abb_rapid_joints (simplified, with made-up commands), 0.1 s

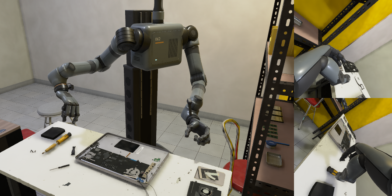R joints -57 8 62 127 89 -68 -82, 105 -583 84, 20 -34 -92, 94 33 8, 24, tips 17 18 124, 26 74 124, 6 44 75, -13 40 66. L joints 23 4 -49 81 132 21 -19, 561 -226 82, 32 -95 -4, -94 -32 9, 40, tips 16 -18 123, 26 -75 124, 6 -75 124, -13 -40 67. Torso joints 607. Camera 1070 -865 582, -73 57 -38, 61 79 1
T_ROB_R: MoveAbsJ [-56.8,7.5,61.5,127.2,89.1,-67.9,-81.9], v10, fine, tool0;
T_ROB_R: g_MoveTo 24.2;
T_ROB_R: Set_thumb [17.0,18.3,123.9];
T_ROB_R: Set_index [26.0,74.0,124.5];
T_ROB_R: Set_middle [5.6,44.1,74.7];
T_ROB_R: Set_ring [-13.1,40.1,66.2];
T_ROB_L: MoveAbsJ [23.4,3.6,-48.5,81.4,131.7,21.0,-19.0], v10, fine, tool0;
T_ROB_L: g_MoveTo 39.9;
T_ROB_L: Set_thumb [16.3,-18.2,123.5];
T_ROB_L: Set_index [26.1,-74.7,124.4];
T_ROB_L: Set_middle [5.6,-74.6,124.2];
T_ROB_L: Set_ring [-13.1,-40.4,66.8];
Set_torso [607.0];

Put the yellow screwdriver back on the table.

T_ROB_R: MoveAbsJ [-58.3,6.9,63.2,129.5,90.8,-68.9,-80.7], v150, fine, tool0;
T_ROB_R: g_MoveTo 24.0;
T_ROB_R: Set_thumb [16.9,18.6,123.8];
T_ROB_R: Set_index [25.8,74.4,124.5];
T_ROB_R: Set_middle [5.6,44.1,74.8];
T_ROB_R: Set_ring [-13.2,40.0,66.2];
T_ROB_L: MoveAbsJ [23.4,3.6,-48.5,81.4,131.7,21.0,-19.1], v10, fine, tool0;
T_ROB_L: g_MoveTo 40.3;
T_ROB_L: Set_thumb [16.4,-18.2,123.5];
T_ROB_L: Set_index [25.6,-74.6,124.4];
T_ROB_L: Set_middle [5.6,-74.0,124.1];
T_ROB_L: Set_ring [-13.3,-40.6,66.1];
